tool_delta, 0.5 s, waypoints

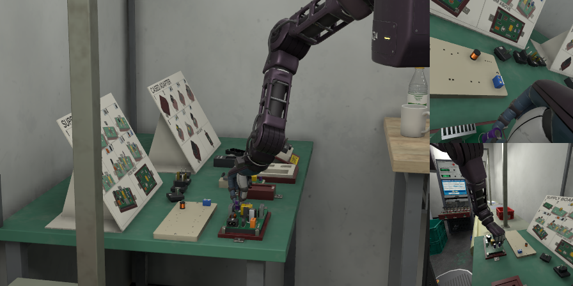R 61 531 1696, -1 100 2, -55 -2 83, 2, tips 13 29 104, 14 49 105, 6 38 53, -9 35 47, -18 35 42. Base. Camera 579, 0 22 98, 100 -1 0

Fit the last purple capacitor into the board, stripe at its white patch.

R500500502500500500498t502511496i501490496m500500500r500500500l500500500 B500500500
